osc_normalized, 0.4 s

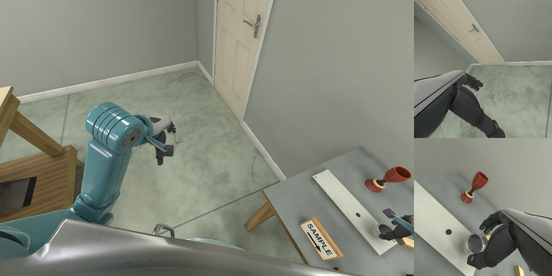R 280 -561 81, 0 0 -100, 55 -84 0, 61, tips 15 9 124, 24 84 125, 7 84 126. L 368 180 268, 0 0 -100, -100 0 0, 96, tips 15 12 123, 21 -106 124, 4 -106 125. Base. Camera 107 12 675, 60 10 -80, 16 -99 0

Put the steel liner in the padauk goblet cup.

[-0.002, 0.003, -0.033, 0.000, 0.000, 0.000, -0.27, 0.000, 0.000, 0.000, 0.000, 0.000, 0.000, 0.000, 0.000, 0.000, 0.000, 0.000, 0.000, 0.000, 0.000, 0.000, -1.00, 0.000, 0.000, 0.000, 0.000, 0.000, 0.000, 0.000, 0.000, 0.000, 0.000, 0.000, 0.000]
